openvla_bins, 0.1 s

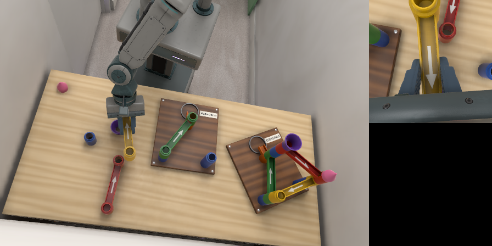R -187 23 908, -7 76 65, -97 9 -22, 25. Base. Camera 1769, 17 -36 -92

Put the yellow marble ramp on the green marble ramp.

135 128 127 131 123 114 36 128 128 128
